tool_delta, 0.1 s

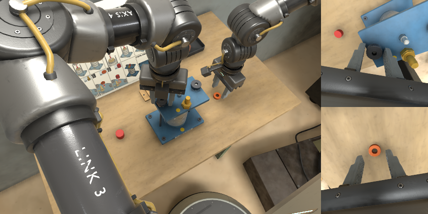R 232 692 464, 0 100 0, -50 0 86, 44. L 20 556 336, 0 100 0, 99 0 -12, 37. Camera 739, 2 87 49, 100 -3 0

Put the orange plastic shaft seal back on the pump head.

R500500500 L500500500500500500500
